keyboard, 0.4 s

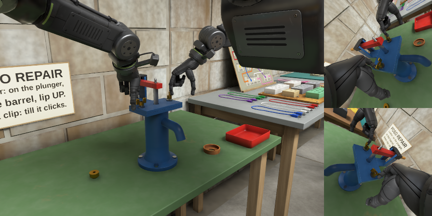R 64 179 835, 0 100 -1, -99 0 11, 40, tips 13 2 104, 12 73 106, 5 37 62, -9 34 55, -18 33 50. L -82 179 699, 0 100 0, -1 0 -100, 44, tips 13 -2 105, 11 -81 104, 6 -36 62, -9 -34 55, -18 -33 50. Base. Camera 414, -1 27 96, 100 2 0

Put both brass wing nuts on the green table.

R> a15 s6 z2 index 2 4 0 L> d17 r1 x4 index 1 0 0
